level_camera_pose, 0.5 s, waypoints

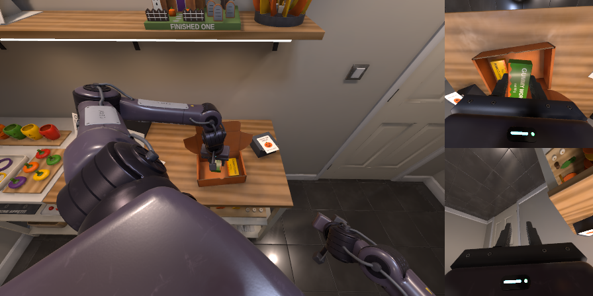R 384 645 183, 38 79 47, -79 1 62, 32. L -25 622 432, 3 99 16, -99 1 14, 44. Base. Head 48 50. Camera 778, 0 77 64, 100 0 0
R596661296538579547421501562032 L494655358503599516401501514044 B500500500 E500500

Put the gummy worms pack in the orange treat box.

L498667365498599514401500489041
